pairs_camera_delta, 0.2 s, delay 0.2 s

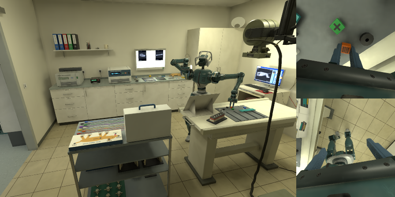R 540 -347 2273, 1 94 34, -77 -20 60, 110. L 1158 113 2147, 1 94 34, -75 -22 63, 23. Base. Camera 876, -1 -94 -34

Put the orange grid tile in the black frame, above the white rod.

R: position x=+0 y=+0 z=+0 | L: position x=-16 y=-25 z=-25 rotation rx=+0.0 ry=+0.4 rz=+0.2 grip=-8 | base forward=+0 left=+0 turn_left=+0.0
